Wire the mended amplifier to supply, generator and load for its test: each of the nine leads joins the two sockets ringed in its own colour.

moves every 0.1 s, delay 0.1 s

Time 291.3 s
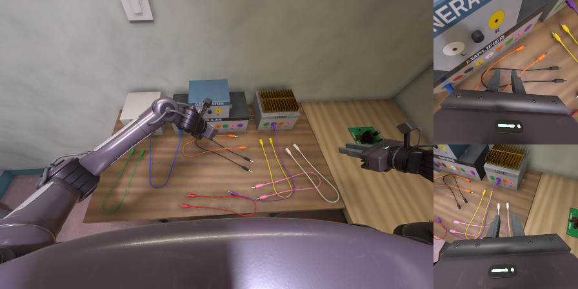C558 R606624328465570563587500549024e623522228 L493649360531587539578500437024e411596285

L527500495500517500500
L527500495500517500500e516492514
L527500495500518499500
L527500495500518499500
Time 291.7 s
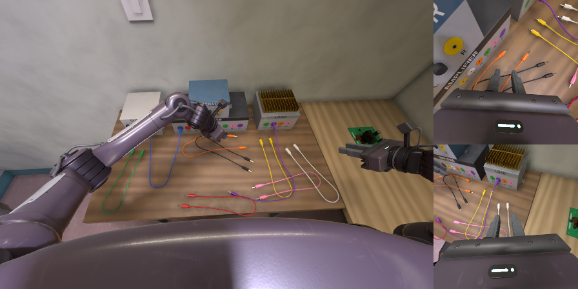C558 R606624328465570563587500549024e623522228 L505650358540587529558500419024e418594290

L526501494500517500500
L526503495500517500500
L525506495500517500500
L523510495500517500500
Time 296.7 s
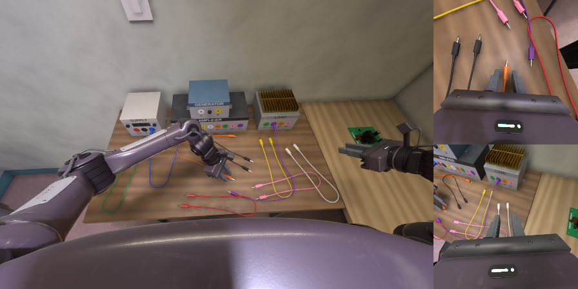C558 R605624328465570563587500549024e623522228 L509672319546586480460500409026e420597289

L499484500
L498479500
L496477500
L495479501e495490506
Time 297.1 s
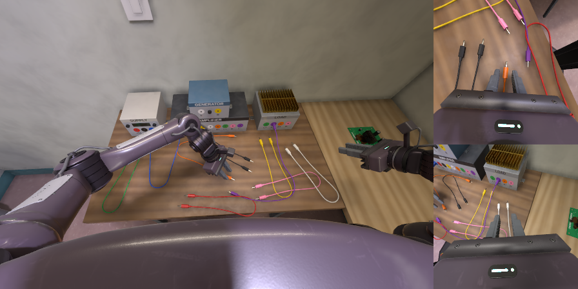C558 R605624328465570563587500549024e623522228 L509665319546587480460500409026e419595290

L495484501
L497491499
hold
hold
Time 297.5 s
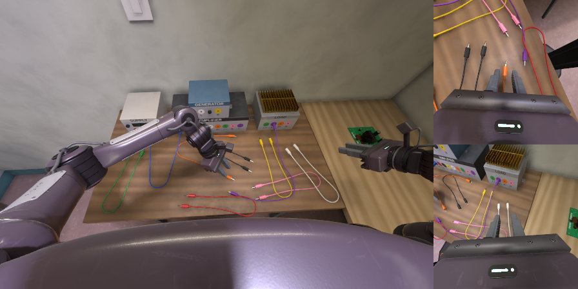C558 R606624328465570563587500549024e623523228 L508659319546587480460500409026e416592291

hold
L500491500500501500500e501492506
L502482501500502500500e501483512
L512479505500503500500e510477519
L523482511500504500500e524477523
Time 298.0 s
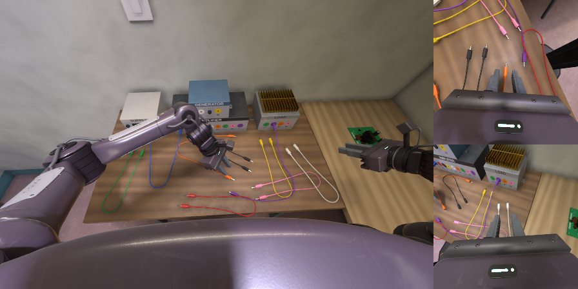C558 R606624328465570563587500549024e623523228 L508656320546587479458500409026e416589294

L533490516500505500500e538477524
L537500518500505500500e547481519
L530511516501504500500
L520521510501503500500
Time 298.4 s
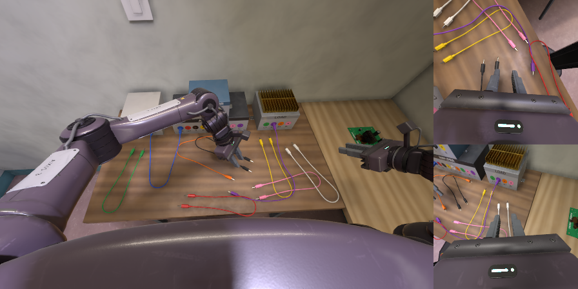C558 R606624328465570563587500549024e623523228 L522652327544586476452500412026e431579303

L509524504500502500500
L502521500
L499512499
L499503499501500500500
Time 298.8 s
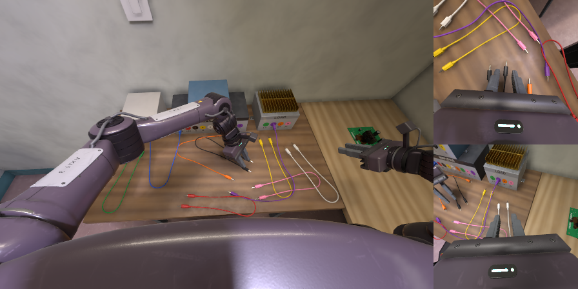C558 R605624328465570563587500549024e623522228 L527662330543587474449499414026e442580304

hold
hold
L501506498
L502514497501501500500
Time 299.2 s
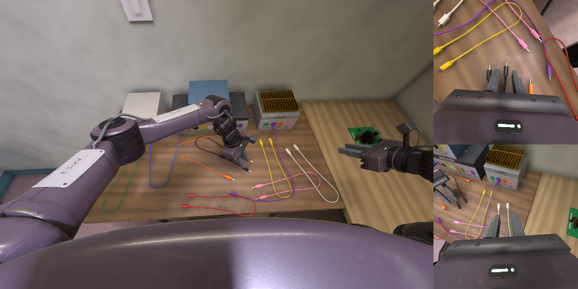C558 R605624328465570563587500549024e623523228 L527663330543587474449500414026e442581304

L502517497501501501500
L501516498
L500513497
L499509498
